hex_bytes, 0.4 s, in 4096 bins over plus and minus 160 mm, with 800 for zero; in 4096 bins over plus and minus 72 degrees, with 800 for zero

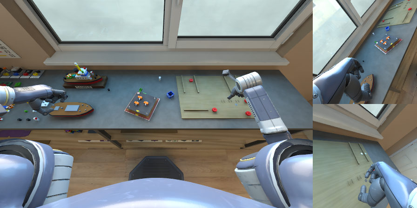R 460 533 398, 1 100 2, 80 -2 59, 13, tips 18 27 106, 18 66 108, 6 44 74, -10 40 66, -22 39 60. L -419 398 242, 1 100 0, -48 0 -88, 21, tips 17 -22 107, 17 -72 108, 6 -43 74, -10 -40 66, -21 -39 60. Base. Head 0 57. Camera 631, 0 84 54, 100 0 0

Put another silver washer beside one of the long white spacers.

590A9898B8077FA9BBDD08008008008008008008008008008008008008008008008047FE7FE800800800C8E800800800800800800800800800800800800800800800800800800800800
